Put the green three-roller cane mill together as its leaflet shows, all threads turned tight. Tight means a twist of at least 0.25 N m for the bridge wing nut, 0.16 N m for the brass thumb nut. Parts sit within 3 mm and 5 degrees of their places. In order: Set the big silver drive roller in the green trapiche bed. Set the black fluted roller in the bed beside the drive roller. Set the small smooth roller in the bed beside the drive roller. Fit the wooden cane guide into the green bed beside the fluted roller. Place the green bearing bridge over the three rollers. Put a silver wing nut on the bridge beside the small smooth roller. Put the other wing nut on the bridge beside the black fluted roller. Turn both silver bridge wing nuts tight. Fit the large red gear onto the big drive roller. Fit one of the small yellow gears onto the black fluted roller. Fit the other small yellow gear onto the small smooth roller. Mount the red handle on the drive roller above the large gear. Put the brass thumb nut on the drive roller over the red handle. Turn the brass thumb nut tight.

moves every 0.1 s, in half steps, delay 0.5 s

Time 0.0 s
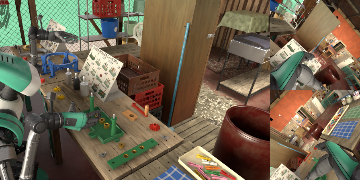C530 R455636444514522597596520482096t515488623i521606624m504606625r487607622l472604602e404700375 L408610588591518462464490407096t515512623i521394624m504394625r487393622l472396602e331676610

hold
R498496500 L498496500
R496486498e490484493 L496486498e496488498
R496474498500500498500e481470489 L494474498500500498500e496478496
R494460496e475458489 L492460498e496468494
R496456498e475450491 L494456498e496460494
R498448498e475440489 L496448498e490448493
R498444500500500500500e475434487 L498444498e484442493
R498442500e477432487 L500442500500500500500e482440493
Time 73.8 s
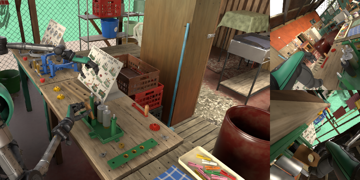C530 R443679507578483561439502579049t515515625i523579625m506579625r490542556l478542551e417671375 L443650549541591498409541505066t515493625i524413626m506413625r490460566l478461560e316612548

R508500500494494506500
R508500508493506510500e451520511
R507500510491506513500e461518512
R508500508491500511500e500500506
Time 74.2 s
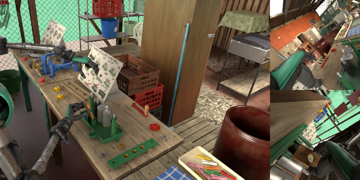C530 R443679507581485557443499582049t514515625i523579625m506579625r490542556l478542551e414673375 L443650549541591498409541505066t515493625i524413626m506413625r490460566l478461560e316612548

R508500504494498506500e516494501
hold
R500502500500500502500
hold
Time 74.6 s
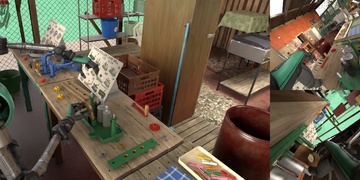C530 R445679507581493558441499581049t515515625i523579625m506579625r490542556l478542551e410674376 L443650549541591498409541505066t515493625i524413626m506413625r490460566l478461560e316613548

hold
R500498500
hold
hold
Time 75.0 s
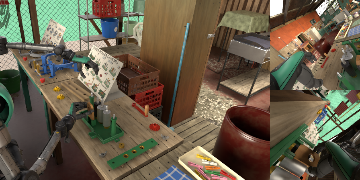C530 R446680508580497559440499580049t515515625i523579625m506579625r490542556l478542551e412673376 L443650549541591498409541505066t515493625i524413626m506413625r490460566l478461560e316612548

hold
hold
R500498498
hold
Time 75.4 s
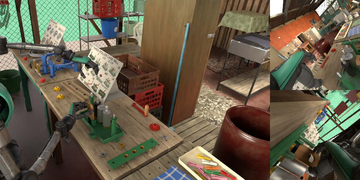C530 R446680508580497559441498580049t515515625i523579625m506579625r490542556l478542551e412673377 L443650549541591498409541505066t515493625i524413626m506413625r490460566l478461560e316612548

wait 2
R502506502496500504500
R504516502494500508500
R506528502494500508500
R502532502
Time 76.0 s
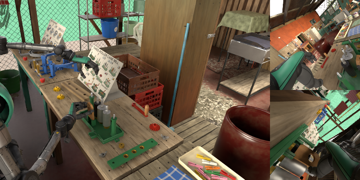C530 R446680508580497559440498580049t515515625i523579625m506579625r490542556l478542551e412673376 L443650549541591498409541505066t515493625i524413626m506413625r490460566l478461560e316612548

R498530500498500502500
R498526500
R500516500
hold
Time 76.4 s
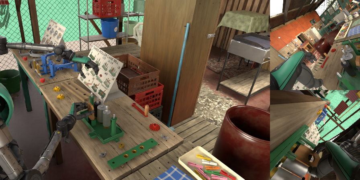C530 R447683508580502560440498580049t515515625i523579625m506579625r490542556l478542551e415672377 L443650549541591498409541505066t515493625i524413626m506413625r490460566l478461560e316612548

hold
Rt504536490i499481497m500482496
Rt501513498i500494499m500494499
Rt500499500i500501500m500501500
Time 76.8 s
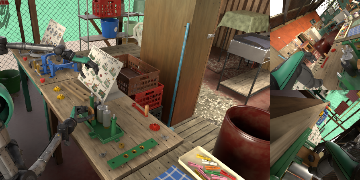C530 R447688509580503560440498580049t515515625i523579625m506579625r490542556l478542551e408675378 L443650549541591498409541505066t515493625i524413626m506413625r490460566l478461560e316612548

Rt500499500i500501500m500501500
R500502498t500499500i500502500m500502500
Rt500499500i500502500m500502500
Rt500495500i500505500m500505500r500499501l500499501
Rt500491499i500509500m500509500r500497503l500500503
Rt500494500i500507500m500507500r500499506l500498505
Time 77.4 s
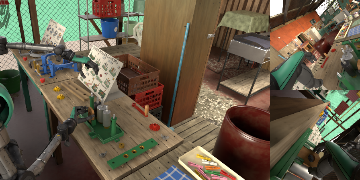C530 R447688509580503560440498580054t515512625i523581625m506581625r490542556l478542551e408675378 L443650549541591498409541505066t515493625i524413626m506413625r490460566l478461560e316612548

Rt501498500i500502500m501502500r500499505l500499503
R498498498i500498500m501498500l501498504
R485494489t500502500i500497500r500500502l501499503
R470488476500500504500t499500500i501500500m500499500r500500502l501499503
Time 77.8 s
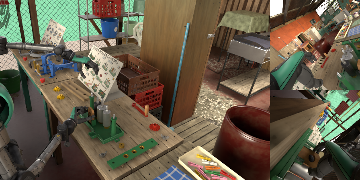C530 R447688508580503559441498580063t514508624i523586625m506586625r490541557l478541552e407675378 L443650549541591498409541505066t515493625i524413626m506413625r490460566l478461560e316612548

R468486468507500518500t500499500i500501500m500501500r500500502
R478484463516502535500t500499500m500501500r500500502l500500501
R498484460525506551500r500500502l500500501
R517486453530510560500
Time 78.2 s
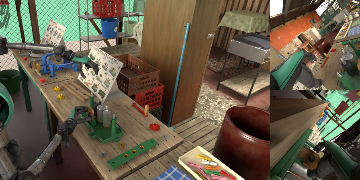C530 R446688508580503559441498580067t515506624i523588625m507588625r490540562l478539557e408675377 L443650549541591498409541505066t515493625i524413626m506413625r490460566l478461560e316612548

R533488448530514562500
R543486447528516562500
R549488447528520562500
R551490447528524562500
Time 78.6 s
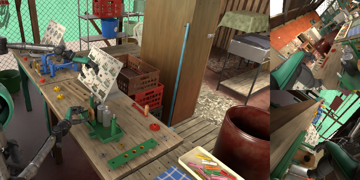C530 R442685500579515559444477580068t515505624i524588625m507588625r490540565l478539559e398676371 L443650549541591498409541505066t515493625i524413626m506413625r490460566l478461560e316612548

R553490449526528561500
R555488453524532559500
R559490452522536559500
R561492454519538557500
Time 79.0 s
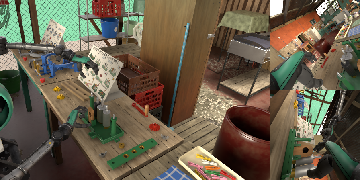C530 R449684489574537557472440575068t515505624i523588625m507588625r490540566l478539560e386676367 L443650549541591498409541505066t515493625i524413626m506413625r490460566l478461560e316612548

R562494458517540555500e510502505
R564494460517544553500e509506519
R566492462515546553500e518510531
R568494466511548551500e530510538
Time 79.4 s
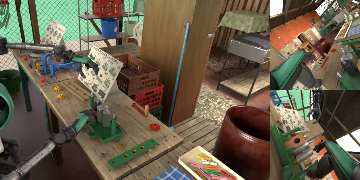C530 R462683477563559550523424561068t515505624i523588625m507588625r490540566l478539560e384675364 L443650549541591498409541505066t515493625i524413626m506413625r490460566l478461560e316612548

R568496470509550550500e551508543
R570496470507554548500e563504548
R568498472505556546500e568502560
R569498476503558544500e580494565
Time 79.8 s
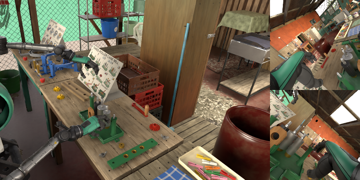C530 R473683469553573543561432541068t515505624i523588625m507588625r490540566l478539560e387676367 L443650549541591498409541505066t515493625i524413626m506413625r490460566l478461560e316612548

R569502480498558540500e585486573
R569502482496560538500e591474575
R565504484494562536500e593462577
R563506486490562535500e593450577
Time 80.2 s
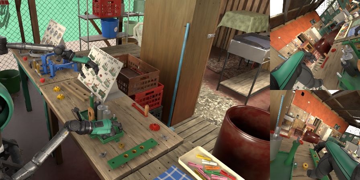C530 R486683462538587532590457508068t515505624i523588625m507588625r490540566l478539560e399677376 L443650549541591498409541505066t515493625i524413626m506413625r490460566l478461560e316612548

R562510490488564533500e583442585
R556512495488564531500e566434594
R544516497485558525500
R528520500485550521500
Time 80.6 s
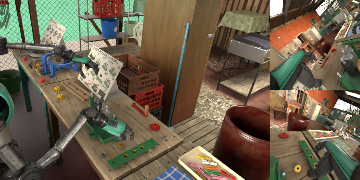C530 R499684457522596519594484469068t515505624i523588625m507588625r490540566l478539560e418672391 L443650549541591498409541505066t515493625i524413626m506413625r490460566l478461560e316612548

R512526499489532513500
R504526500494514504500
R502520498
hold
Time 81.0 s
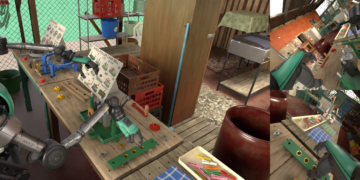C530 R510688455505600505573500432068t515505624i523588625m507588625r490540566l478539560e432659408 L443649549541591498409541505066t515493625i524413626m506413625r490460566l478461560e316612548

hold
hold
hold
R498518500
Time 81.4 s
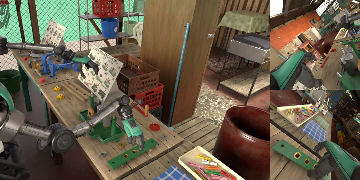C530 R512693455500600500562500421068t515505624i523588625m507588625r490540566l478539560e435653416 L443650549541591498409541505066t515493625i524413626m506413625r490460566l478461560e316612548

R498536502
R498548504
R498548504
R498542502
R500532500
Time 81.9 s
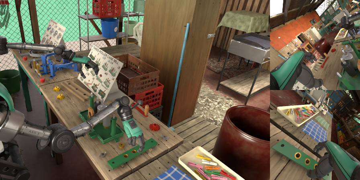C530 R512695455500600500562500422068t515505624i523588625m507588625r490540566l478539560e435653416 L443650549541591498409541505066t515493625i524413626m506413625r490460566l478461560e316612548

R500516500
R500506500
hold
hold
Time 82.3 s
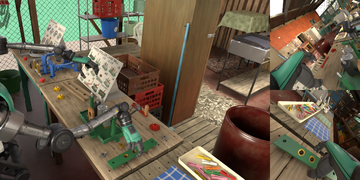C530 R511705456500600500562500422068t515505624i523588625m507588625r490540566l478539560e434654417 L443650549541591498409541505066t515493625i524413626m506413625r490460566l478461560e316612548

hold
Rt500505500i500495500m500495500
hold
Rt500505500m500495500
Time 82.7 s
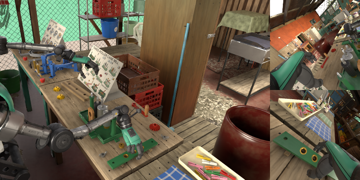C530 R511706456500600500562500422068t515505624i523588625m507588625r490540566l478539560e434654417 L443650549541591498409541505066t515493625i524413626m506413625r490460566l478461560e316612548

Rt500504500i500495500m500495500
Rt500504500i500495500m500495500
Rt500504500i500495500m500495500
Rt500504500i500495500m500495500
Rt500504500i500495500m500499500
Rt500504500i501500500
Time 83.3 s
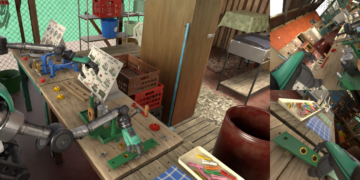C530 R511706456500600500562500422058t515510624i523583625m507583625r490540566l478539560e434654417 L443650549541591498409541505066t515493625i524413626m506413625r490460566l478461560e316612548

Rt500504500i500501500
Rt500504500
Rt500504500
Rt500501500i500499500m500499500
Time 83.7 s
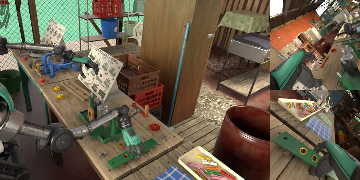C530 R512706456500600500562500422048t515515624i524578626m507578626r490540566l478539560e434654417 L443650549541591498409541505066t515493625i524413626m506413625r490460566l478461560e316612548

Rt501516497i499490499m499490498r500500499l501500499
Rt503533490i499481497m499482495r500500497l501500497
Rt505544482i498476494m499476492
Rr500500497
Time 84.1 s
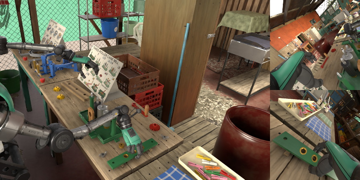C530 R511706456500600500562500422045t515519624i524579626m506579626r490540566l479539559e434654417 L443650549541591498409541505066t515493625i524413626m506413625r490460566l478461560e316612548

Rt505544481i498475493m499476491r500500497l501500497
R500488500
R500470500500498500500r500500497
R498446504500488500500r500501497l500500498
R493420514502476498500
R481402523500468500500
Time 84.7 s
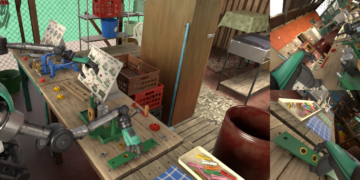C530 R511706456500600500562500422041t515521624i524577625m506578625r490540561l479539556e434654417 L443650549541591498409541505066t515493625i524413626m506413625r490460566l478461560e316612548

R474398534500462500500r500501498l500501499
R468404542500460500500
R465416546500460500500e504500496
R461420550500460500500t504544481r499501499l500501499e504496502
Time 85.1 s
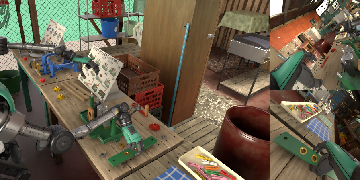C530 R511698457500600500568500427041t515521624i524577625m506577625r490540559l479539553e433656415 L443650549541591498409541505066t515493625i524413626m506413625r490460566l478461560e316612548

R457426553500460500500e502494506
R453430555500460500500e501490512
R449436557500460500500e499490514
R447440559502460500500r500501499l500501499e497490518
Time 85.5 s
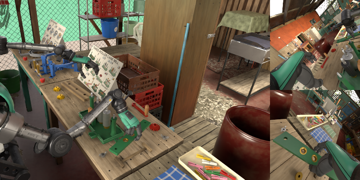C530 R504679467500600500588500452041t515521624i524577625m506577625r491541557l479540552e433656413 L443650549541591498409541505066t515493625i524413626m506413625r490460566l478461560e316612548

R446446561502460502500e497490520
R446450561500460502500
R444454562500460500500
R442458562500460500500e499484518
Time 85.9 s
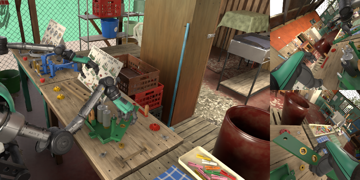C530 R495666478500600500598500479041t515521624i524577625m506577625r490542556l478541552e433655415 L443650549541591498409541505066t515493625i524413626m506413625r490460566l478461560e316612548

R440464562502460500500e513478509
R439468560502460500500e522472505
R441474558500460500500e526470504
R445480555500460502500e526468502
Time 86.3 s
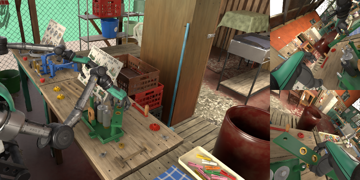C530 R486659490500600500600500504041t515521624i524577625m506577625r490543556l478542551e432653420 L443650549541591498409541505066t515493625i524413626m506413625r490460566l478461560e316613548

R447486553502460502500e526468500
R456490543502464502500e524472497
R470496530502468500500e523476491
R483504515502478500500e523482485
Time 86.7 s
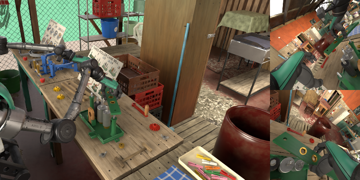C530 R474654503501600499595500533041t515521624i524577625m506577625r490543556l478542551e436648422 L443650549541591498409541505066t515493625i524413626m506413625r490460566l478461560e316613548

R494512504e517492483
R500514498e507500490
hold
hold
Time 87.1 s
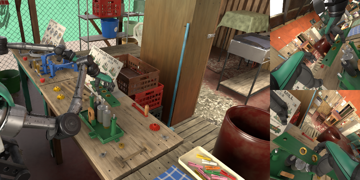C530 R465654513500600499582500557041t515521624i524577625m506577625r490543556l478542551e441642422 L443650549541591498409541505066t515493625i524413626m506413625r490460566l478461560e316613548

hold
hold
hold
hold
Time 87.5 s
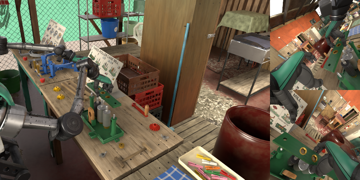C530 R464658514500600500580500560041t515521624i524577625m506577625r490543556l478542551e442642419 L443650549541591498409541505066t515493625i524413626m506413625r490460566l478461560e316612548

hold
R498490498
hold
hold
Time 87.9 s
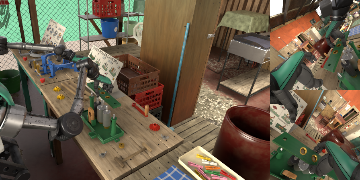C530 R464658514500600500580500560041t515521624i524577625m506577625r490543556l478542551e442642419 L443650549541591498409541505066t515493625i524413626m506413625r490460566l478461560e316612548

R494500494
R491510490502500500500
R493514490
R500510494502500500500
R500508498
R498510500
